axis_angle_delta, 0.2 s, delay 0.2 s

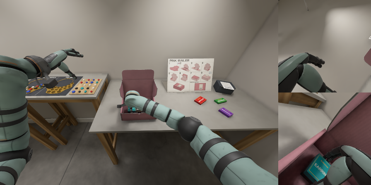R 630 43 36, 0 0 -100, 100 4 0, 67, tips 13 0 105, 18 80 106, 3 80 106. L 561 257 382, 68 -19 -71, -68 19 -71, 81, tips 13 10 103, 18 -89 104, 3 -89 105. Base. Camera 173 0 544, 78 -2 -62, -2 -100 0

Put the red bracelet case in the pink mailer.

right position: 0.0 0.0 0.0; gripper: 8.1; thumb: 0.0 -1.0 -0.1; index: 0.0 0.8 -0.1; middle: 0.0 0.9 0.0
left position: 0.0 0.0 0.0; thumb: 0.0 -0.1 0.0; index: 0.1 -0.1 0.0; middle: 0.0 0.0 0.0
